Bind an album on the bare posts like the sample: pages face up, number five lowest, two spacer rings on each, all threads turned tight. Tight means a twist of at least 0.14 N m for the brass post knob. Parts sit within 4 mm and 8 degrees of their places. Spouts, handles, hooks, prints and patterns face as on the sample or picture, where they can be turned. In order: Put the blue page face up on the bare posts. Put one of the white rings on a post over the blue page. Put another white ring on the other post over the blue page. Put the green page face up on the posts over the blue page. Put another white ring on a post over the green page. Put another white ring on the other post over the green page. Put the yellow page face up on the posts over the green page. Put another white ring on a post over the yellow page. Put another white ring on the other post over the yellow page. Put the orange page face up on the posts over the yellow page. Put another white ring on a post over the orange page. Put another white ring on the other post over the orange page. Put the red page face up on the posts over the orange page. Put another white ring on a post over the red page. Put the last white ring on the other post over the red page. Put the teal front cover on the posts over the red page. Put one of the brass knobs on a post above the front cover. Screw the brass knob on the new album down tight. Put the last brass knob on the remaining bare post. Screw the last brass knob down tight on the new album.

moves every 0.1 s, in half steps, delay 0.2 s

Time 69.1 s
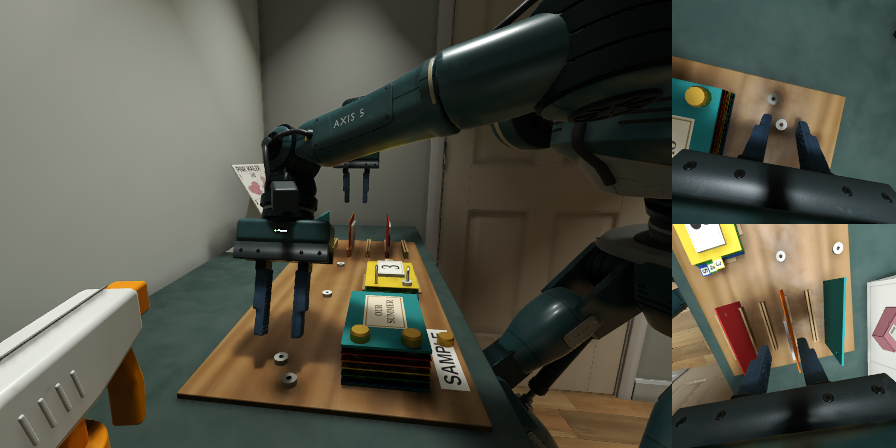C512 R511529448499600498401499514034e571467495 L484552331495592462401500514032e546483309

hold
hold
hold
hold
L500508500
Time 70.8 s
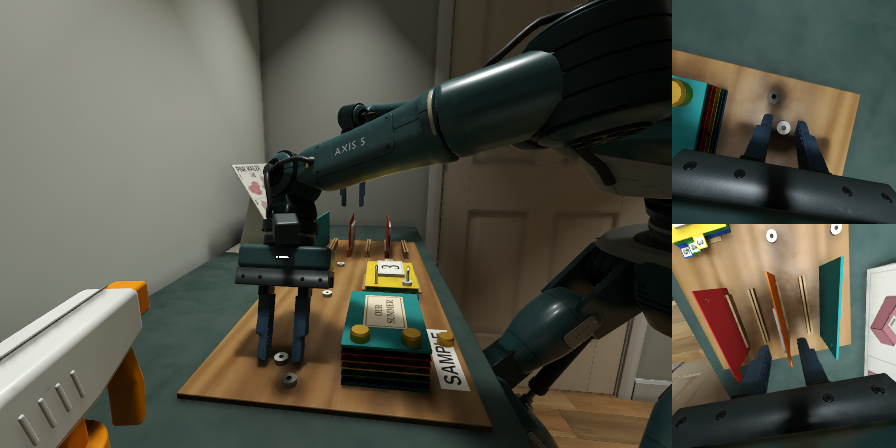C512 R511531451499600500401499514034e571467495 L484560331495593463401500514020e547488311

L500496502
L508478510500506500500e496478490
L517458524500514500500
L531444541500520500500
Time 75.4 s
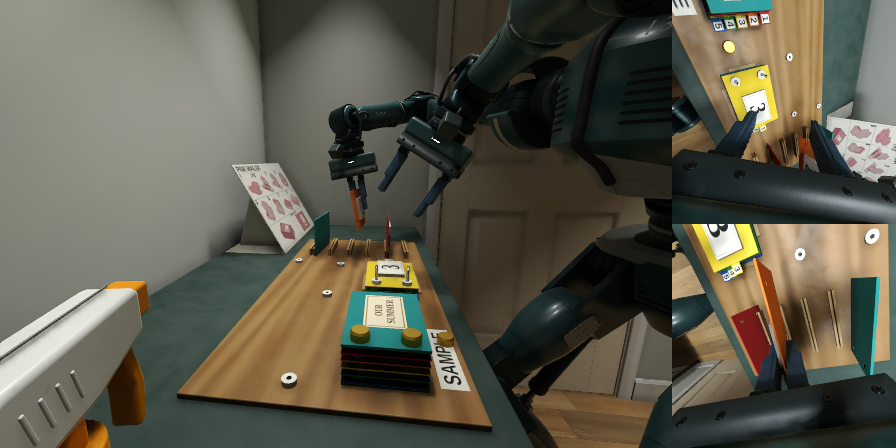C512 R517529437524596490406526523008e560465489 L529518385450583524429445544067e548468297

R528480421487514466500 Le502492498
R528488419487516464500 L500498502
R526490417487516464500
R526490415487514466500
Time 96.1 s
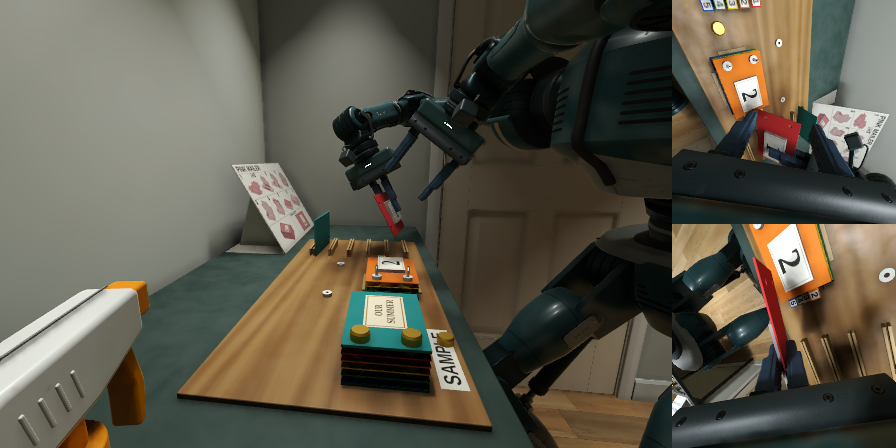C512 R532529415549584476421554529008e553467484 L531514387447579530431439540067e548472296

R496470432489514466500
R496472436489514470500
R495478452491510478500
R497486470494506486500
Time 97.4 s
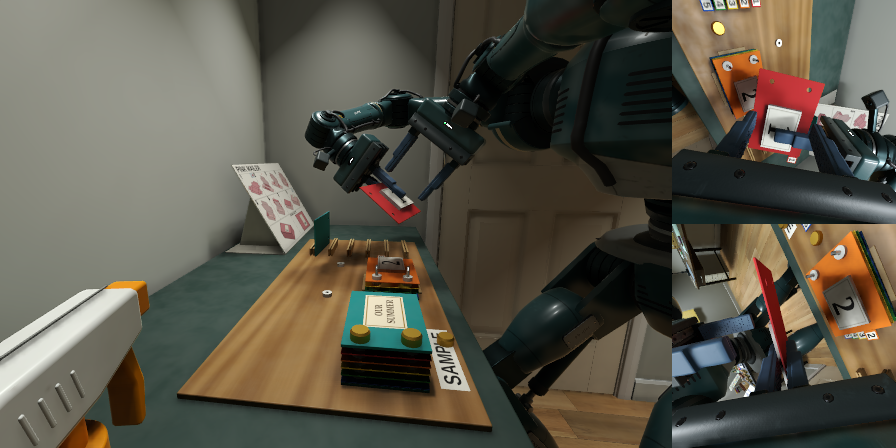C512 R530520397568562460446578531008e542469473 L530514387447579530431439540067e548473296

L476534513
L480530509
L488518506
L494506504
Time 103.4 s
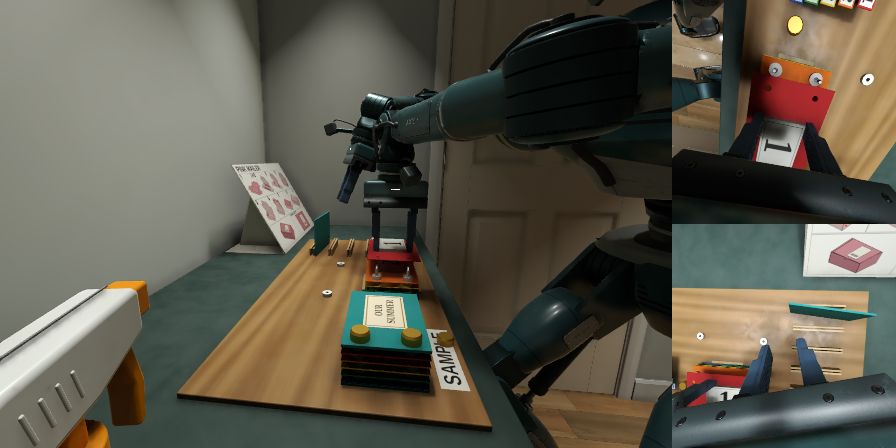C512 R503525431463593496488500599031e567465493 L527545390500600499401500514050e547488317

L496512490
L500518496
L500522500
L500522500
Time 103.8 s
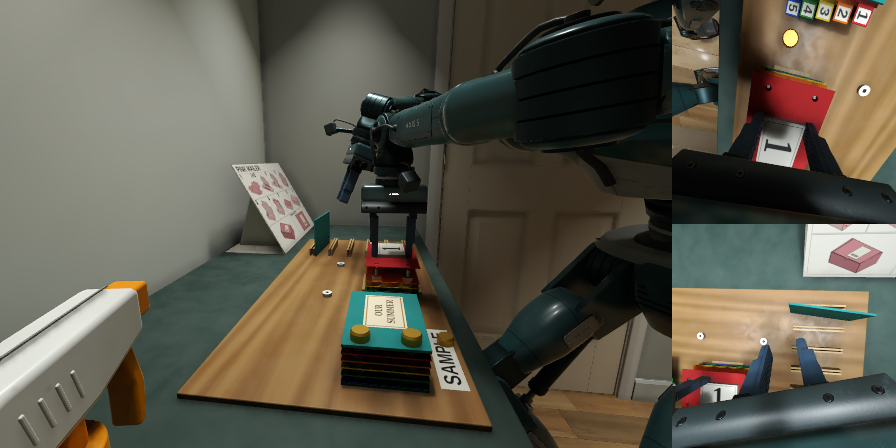C512 R503525431463593496488500599031e567465493 L526547387501600500401501514050e547489314

L500518502500500500511
L500510500
hold
hold
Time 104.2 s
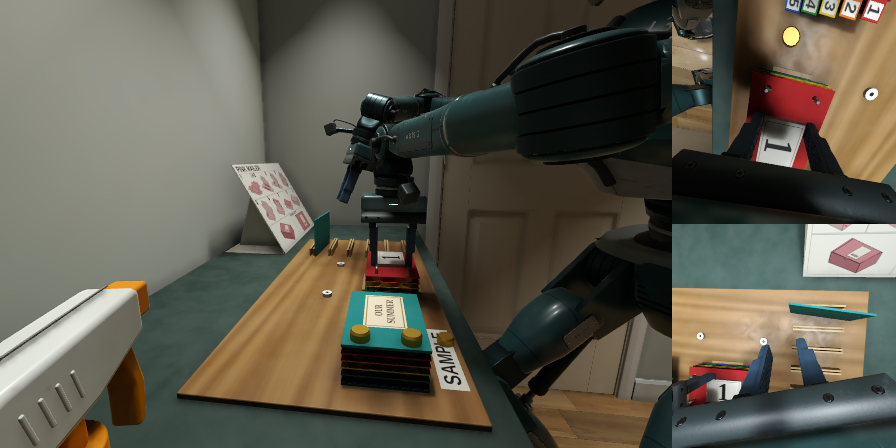C512 R503525431463593496488500599031e567465493 L526551387501600500401501514060e547491315

R500502500 L498498498
R500514494500504500500e492494496 L492484494
R498530484500510500500e476490485 L484464488
R495554468500516500500e455494473 L471442477
R493574456500522500500e433498454 L459430469500500500471
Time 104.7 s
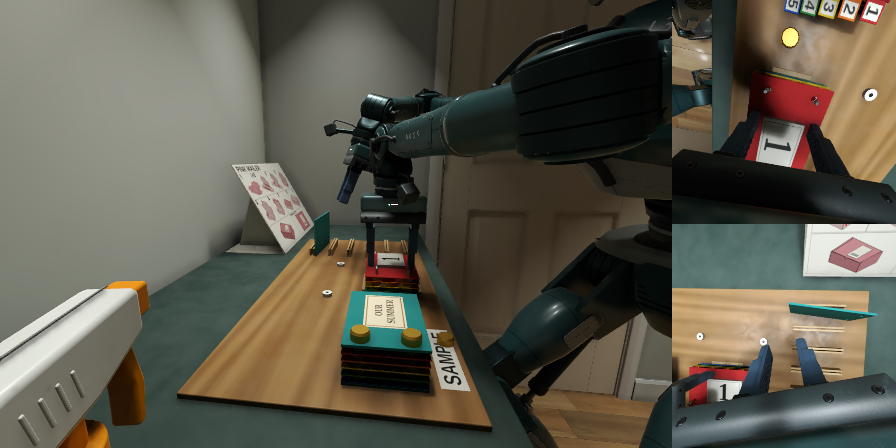C512 R503527430462593497490500599031e565464492 L525549386501600500401501514061e547489314

R493584450500526500500e424504442 L445436456
R493582452500526502500e428512440 L437454450
R495564464500520502500 L428478444
R497540476500512500500 L420496440
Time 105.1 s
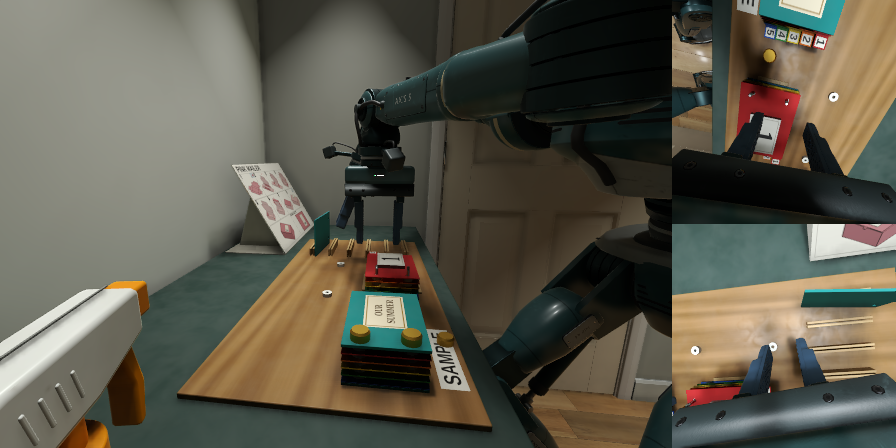C512 R501543420462593503506499600031e550465481 L516536378501600500401501514042e546482309

R498518488 L424516440498500500500
L435532448
L455558465
L473576479
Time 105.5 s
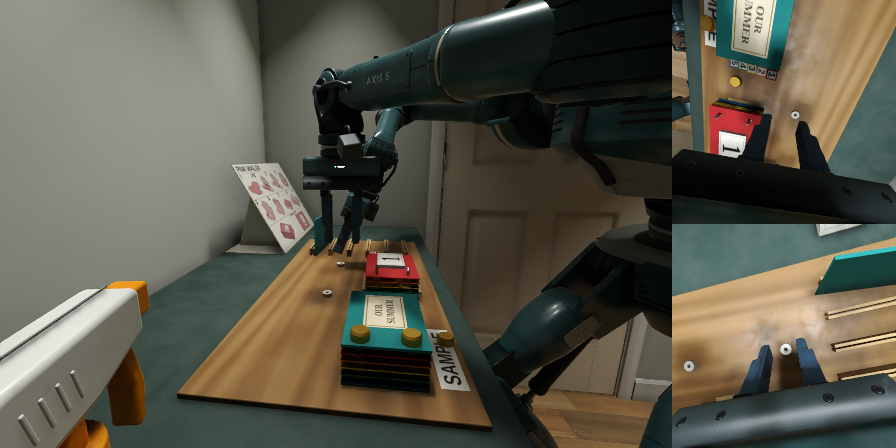C512 R501550416462592506514499599031e545467476 L500536366501600500401501514032e546483308

L488572492
L496554498e504518504
L500530500e504508498
hold
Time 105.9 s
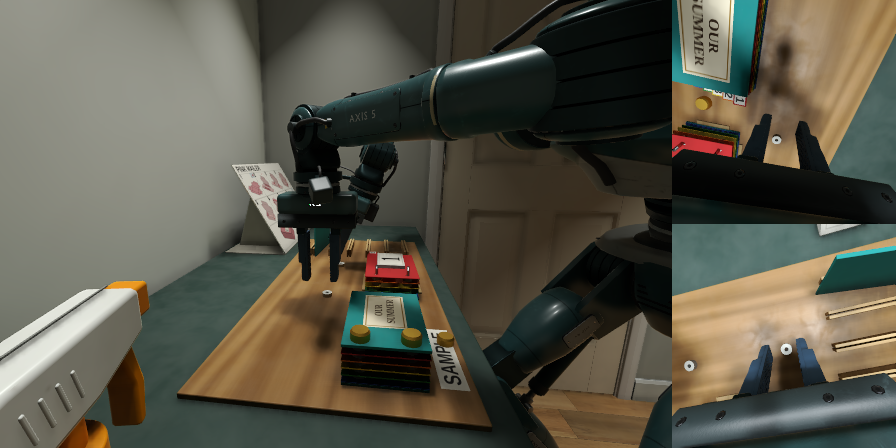C512 R501550416462592506514499599031e545467476 L495550362501600500401501514032e547489309

hold
hold
R500510500
R502518500e500516504
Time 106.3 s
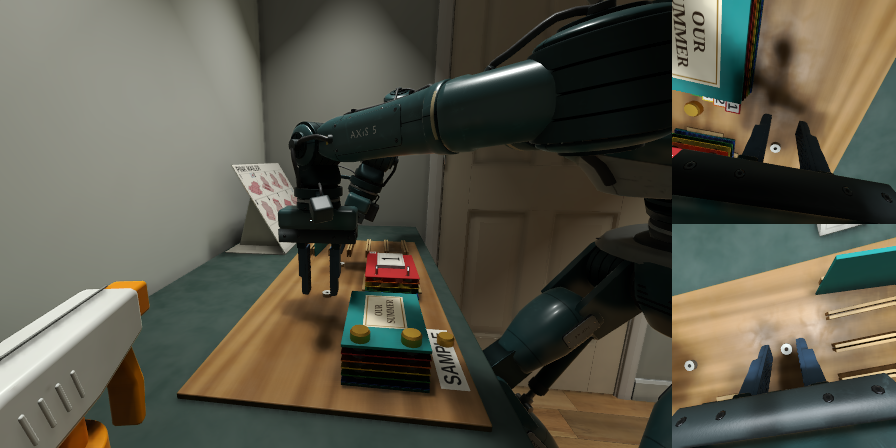C512 R501550416462592506514499599031e546467476 L495553362501600500401501514032e547489309

R502530500498500500500e500532502
R502536500
R500530500
R500518500
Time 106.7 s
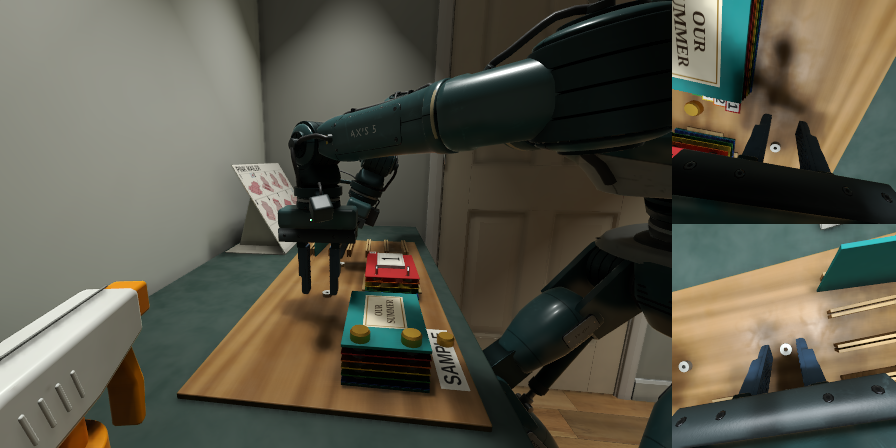C512 R501555416462593505514500599031e545472476 L495553362501600499401501514032e547490309

hold
hold
hold
R500500500500502502481
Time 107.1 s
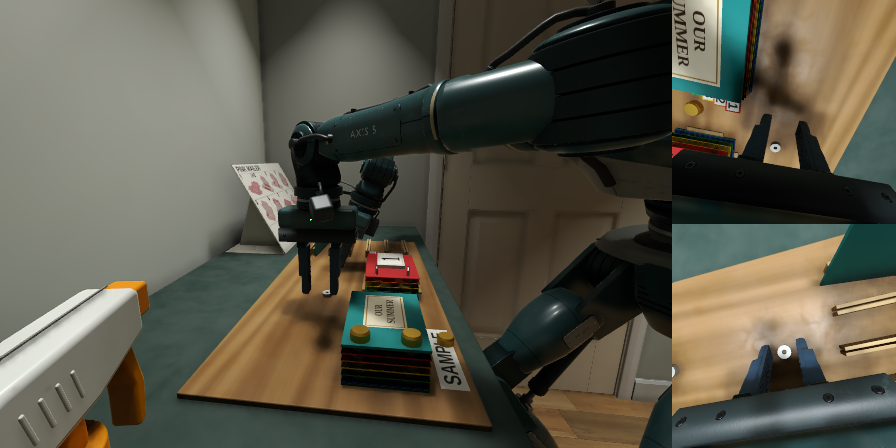C512 R501558416462593505514500599031e545473476 L495553362501600500401501514032e547490309

hold
R500500500500500500500
hold
hold
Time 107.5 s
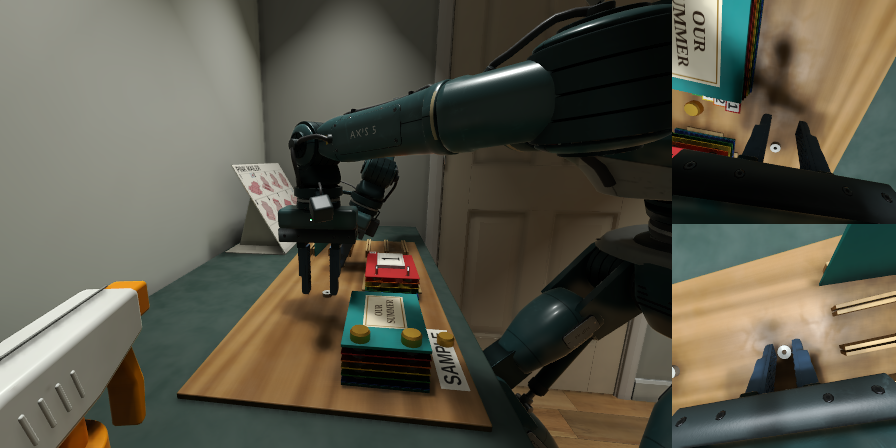C512 R501558416462592505514500599016e545473476 L495553362501600500401501514032e547490309

hold
R504490494500504500496
R508474488500508500500
R517456474500516500500
R527444461500522500500
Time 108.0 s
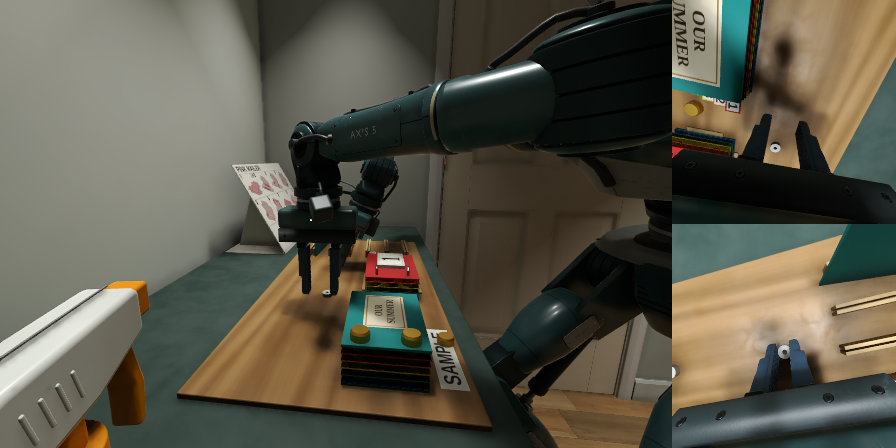C512 R501557415462592506516500599015e544473475 L495553362501600499401501514032e547490309

R537444447500526500500e469474455
R544456437502528500500e460476441
R548466431502528498500e456484427
R552474427500528498500e458492419
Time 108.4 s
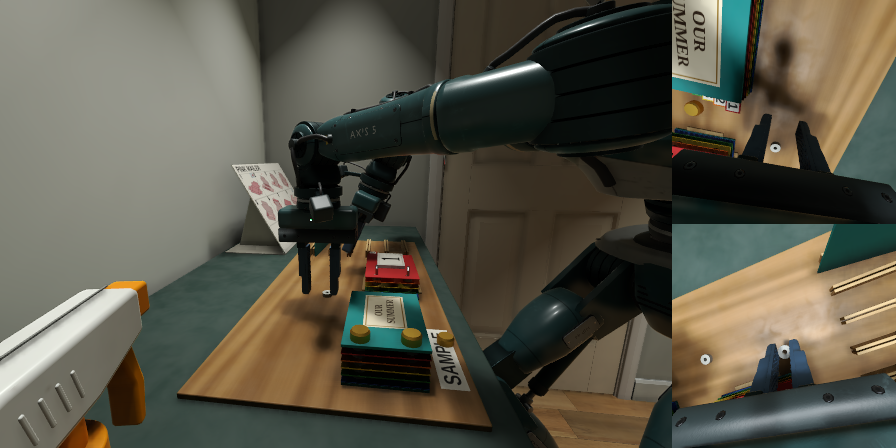C512 R508546406463592512532501595015e538468467 L495552362501600499401501514032e547489309

R552482425500528500500e460496413
R552494425500528500500e465504407
R546504433498526500500e474512411
R537512447498520500500
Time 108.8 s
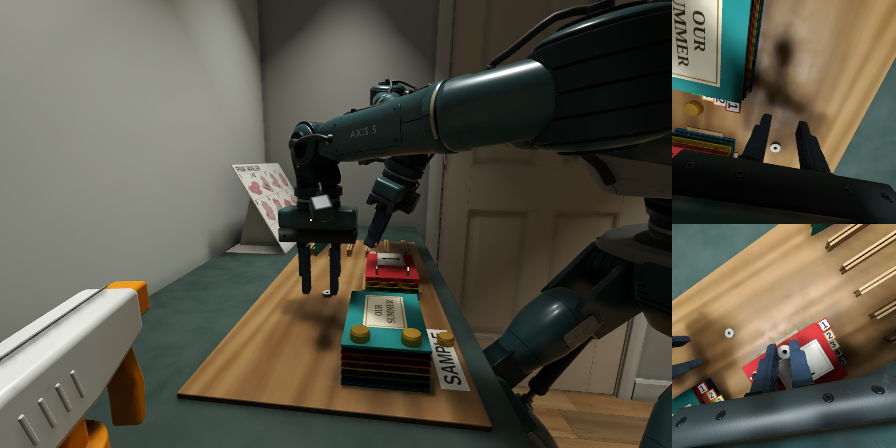C512 R519541390467592519551500586015e530467448 L495553362501600499401501514032e547489310

R525512465500514500500
R512508484
hold
hold
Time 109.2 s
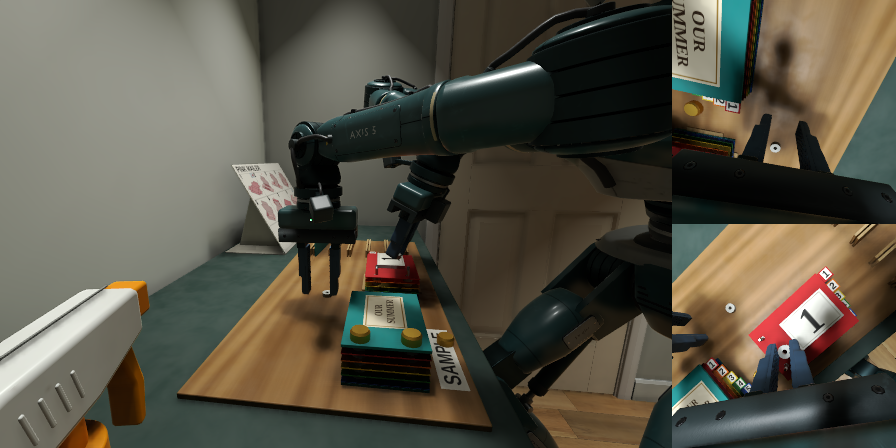C512 R526543380470592523562501579015e527470437 L495553362501600500401501514032e547490309

hold
hold
R502500496
R506500490
R514502482
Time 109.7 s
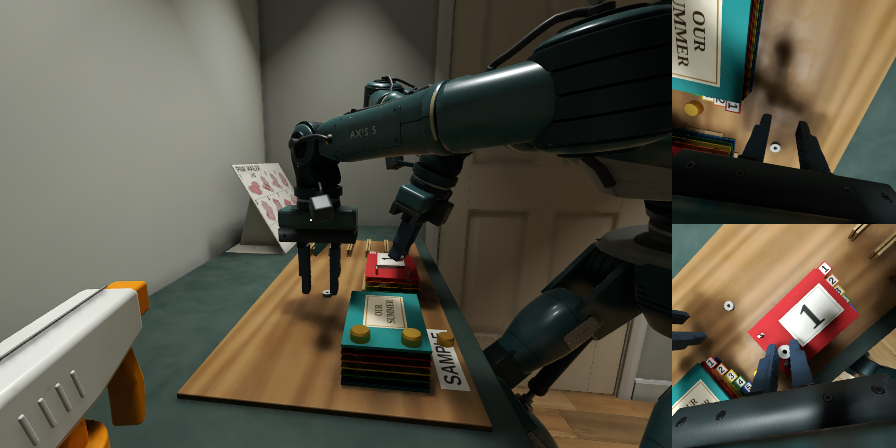C512 R526543380470592523562501579015e527470437 L495553362501600500401501514032e547490309

R519502479
R512506484
R506510492
R502514498
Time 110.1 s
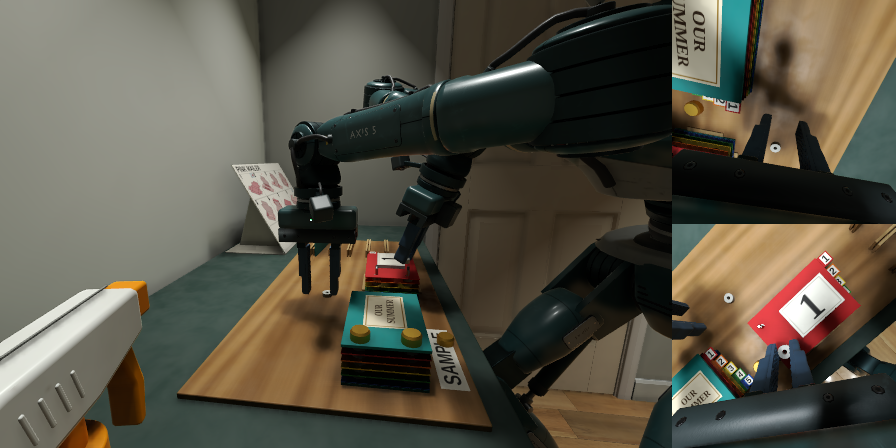C512 R529543376470592523562501579015e527471433 L495553362501600500401501514032e547490309

R500516500
R500518500
R500518500500500500513
R500512500
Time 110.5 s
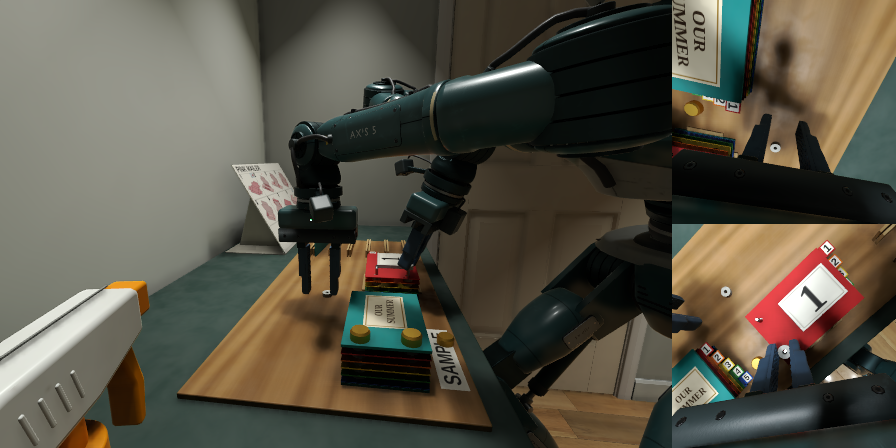C512 R529546376470592523562501579015e527473432 L495553362501600500401501514032e547490309

hold
hold
R500498502
R494490510500502500500
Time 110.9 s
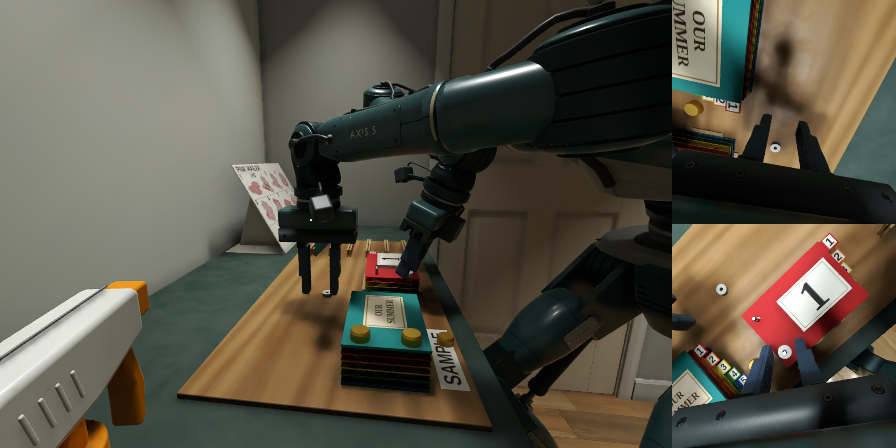C512 R529549376470592523562501579028e526474432 L495553362501600500401501514032e547490309

R487476522500504500500
R477458541502508500500
R468444559504512502500
R462440569506516502500e516458562
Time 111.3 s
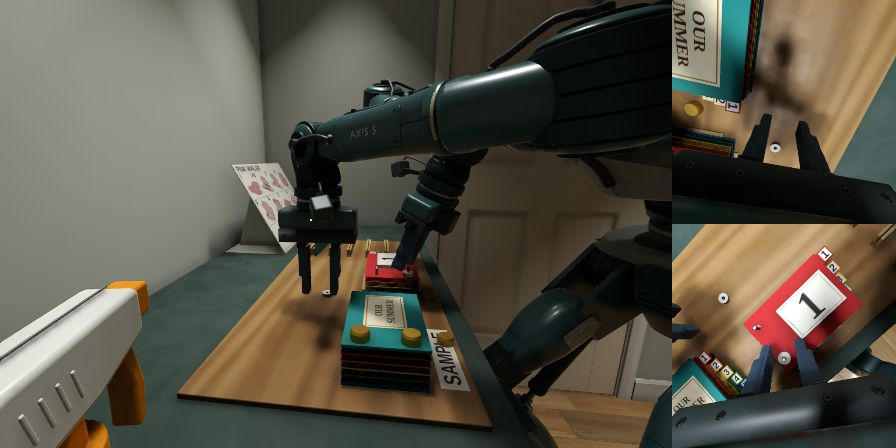C512 R527544381470592525564500577028e527471437 L495553362501600500401501514032e547490309

R462444569508518502506e518460559
R462456571508522502500e521470553
R464468571510524502500
R464476571512528502500
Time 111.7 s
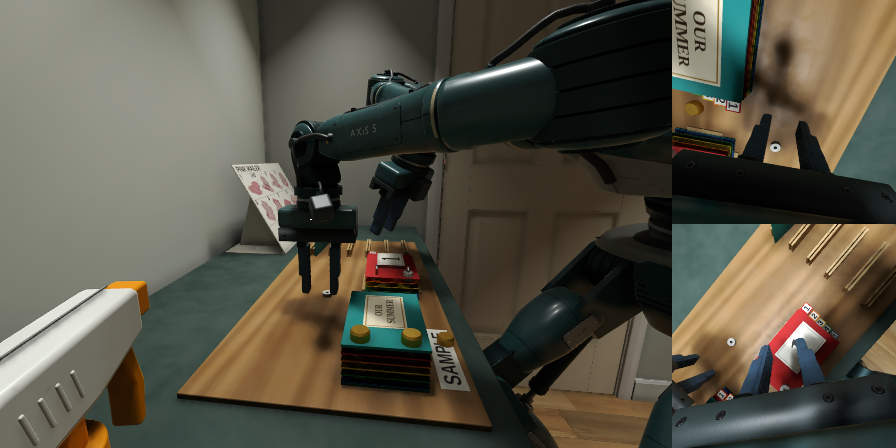C512 R519532396473591532574498567034e531463450 L495553362501600500401501514032e547489310

R464484569512532504500
R464492569512534504500
R464494571512534504500
R466494571512534504500
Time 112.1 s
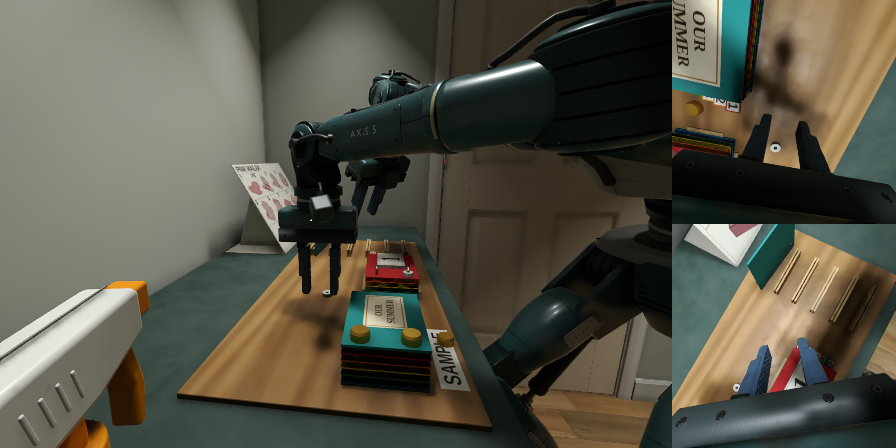C512 R511528411480587545587495549034e534462458 L495553362501600500401501514032e547489309

R466492569514534504500
R466494569514534504500
R466496569512534504500e506498510 L500500502
R466498569512534504500 L502500514
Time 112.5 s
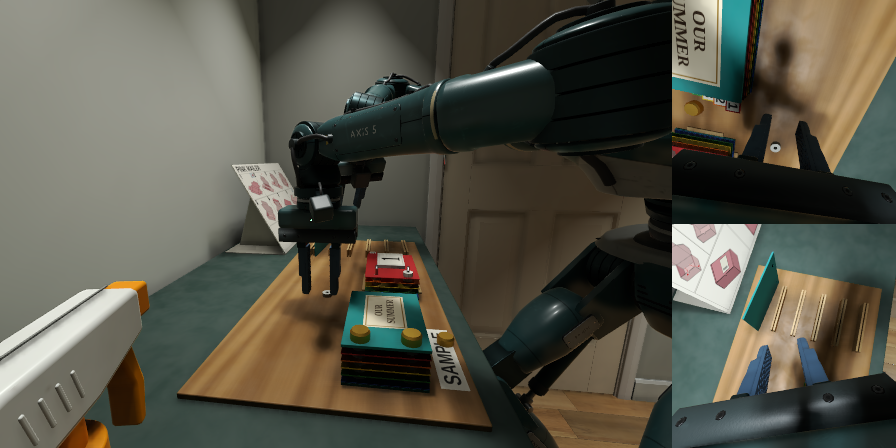C512 R504527426490582557597494525034e536463462 L495553362501600500401501514032e547489309

R466500567514534504500 L505500528
R468506567514534504500 L507502548
R468508567512532504500 L508500564
R468510563512532504500 L508500558
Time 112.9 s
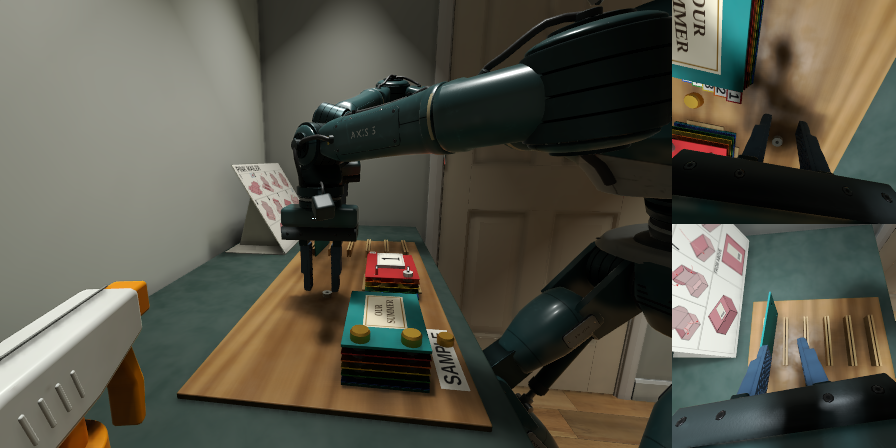C512 R497527440504576565600496499034e537464463 L495553368501600500401501514032e547490314

R470510557510530504500 L505500540
R479506541508520504500 L501500518
R487504526506512502500
R494502510
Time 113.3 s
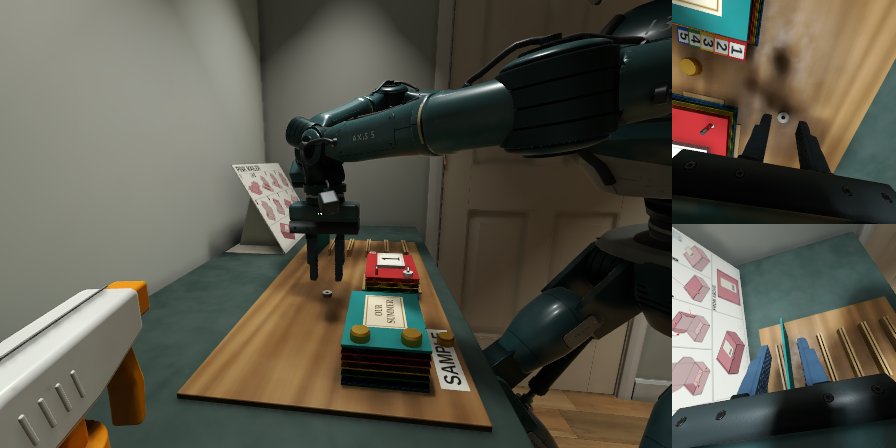C512 R491529452516572568597499478034e536466462 L497553377501600499401501514032e548490323

hold
R500500500500500502500
hold
hold
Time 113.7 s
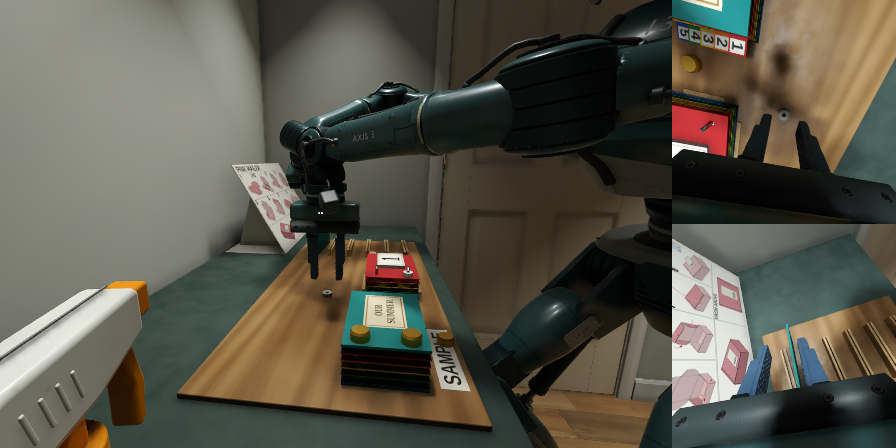C512 R491529454517571568597500475034e536467462 L497553377501600500401501514032e548490323

L500508500
L500518500
L500530500500500502500
L500536500
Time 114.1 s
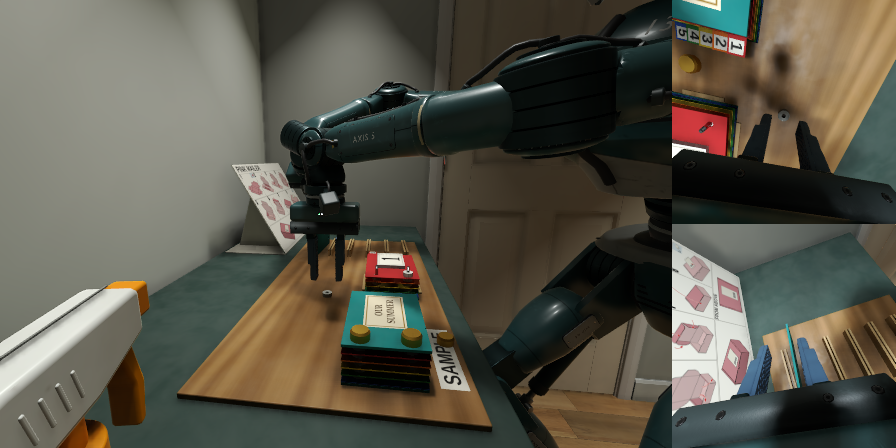C512 R491529454517571568597500475034e536467462 L497554377501600499401501514032e548491323

L502530500
L500518500
L500508500
L500504500
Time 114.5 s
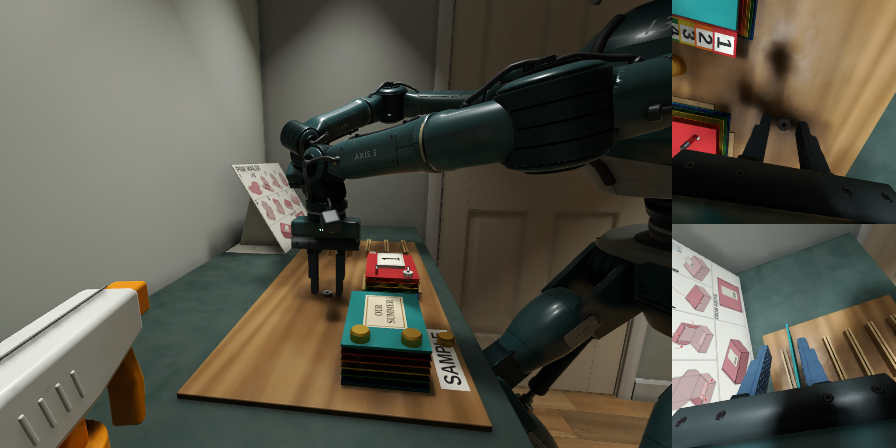C512 R491529454517571568597500475034e536467462 L497560377500600500401500514032e549494324

hold
L500500500500500500480
hold
hold
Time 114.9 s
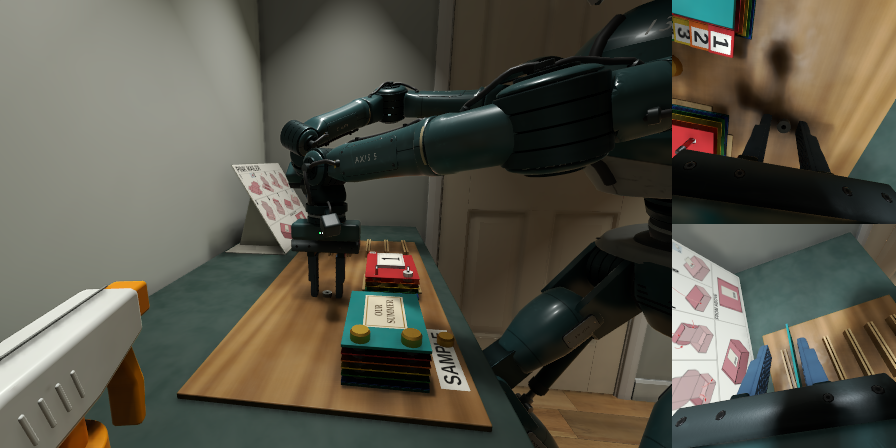C512 R491529454517571568597500475034e536467462 L497561377500600500401500514027e549494324

hold
hold
hold
L504486500
L512460502
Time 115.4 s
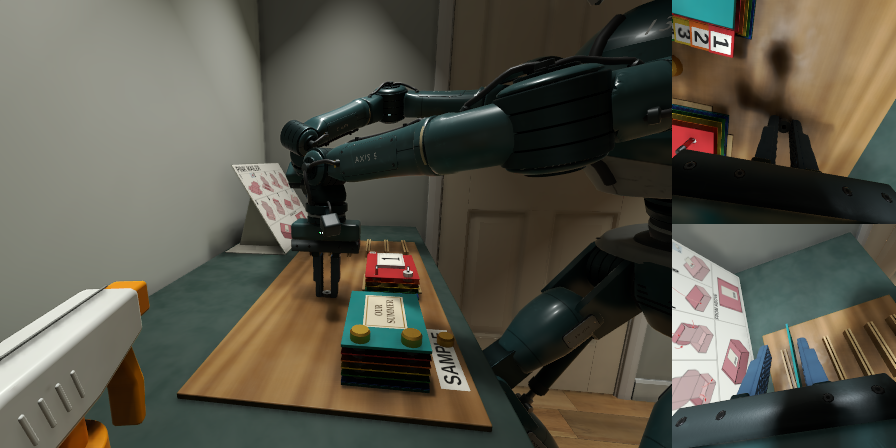C512 R491529454517571568597500475034e536467462 L497561377500600500401500514015e549494324

L530442505e489470466
L552440507e489468456
L566446510
L570450512
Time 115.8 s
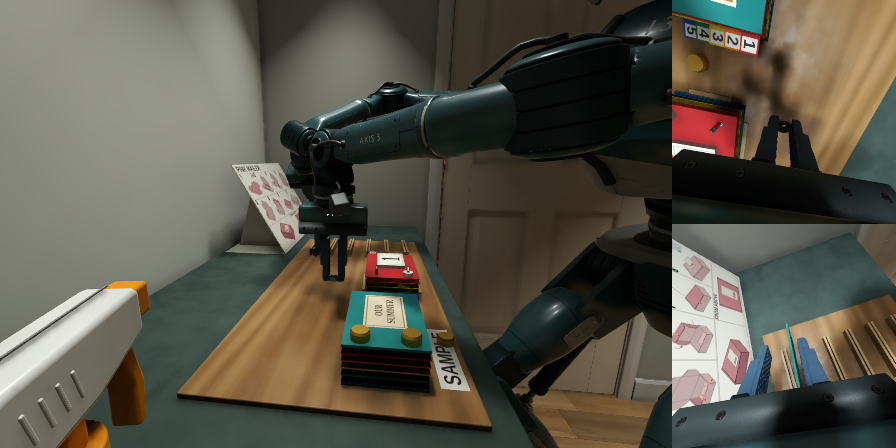C512 R491529454517571568597500475034e536467462 L503550378499600500401499514015e547489317

L566468512
L562496510
L546514507
hold
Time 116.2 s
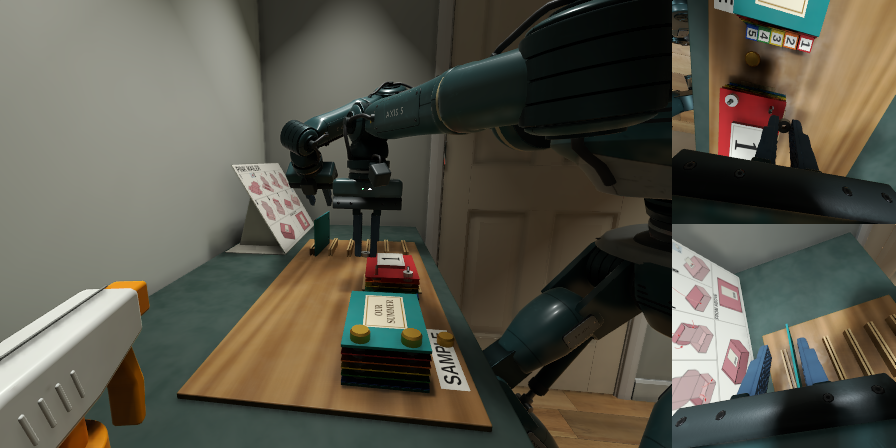C512 R491529454517571568597500475034e536467462 L517544380499600499401500514015e547487311

hold
L500500500
hold
hold
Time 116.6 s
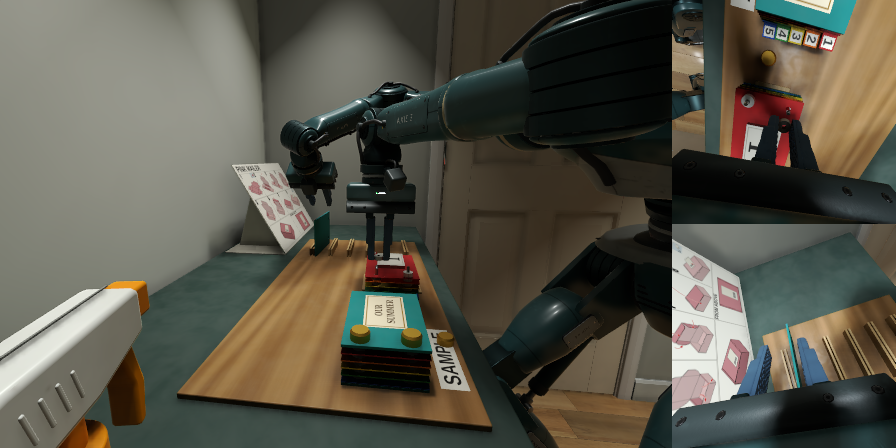C512 R491529454517571568597500475034e536467462 L520545381500600499401500514015e547488311

hold
R498504492 L496500494
R499510482 L494502490
R497518466 L494504486
R493526454 L494506486
R492530446 L496508490
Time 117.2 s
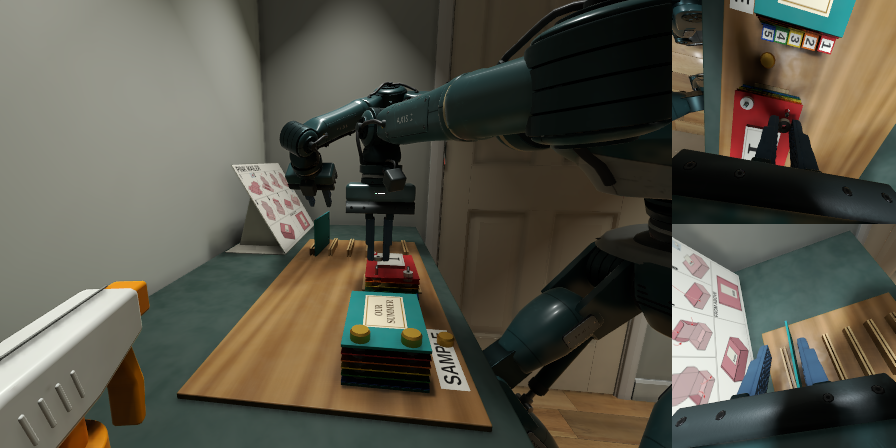C512 R490531451517571568597500475034e534468459 L519546379500600499401500514015e547488309

R494532446 L498512496
R497530462 L500514500
R499526482500500500466 L500516500
R498516496 L500518500
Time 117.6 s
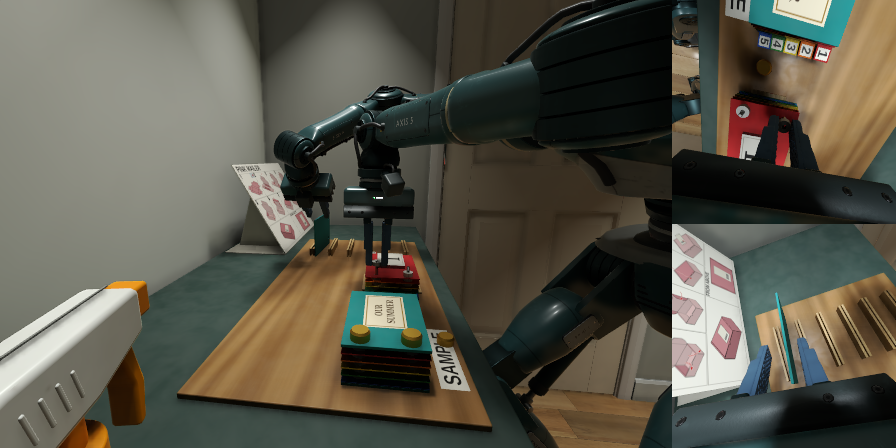C512 R489537440517571568597500475034e530472451 L518547377500600500401500514015e547489308

L500516500500500500513
hold
hold
hold
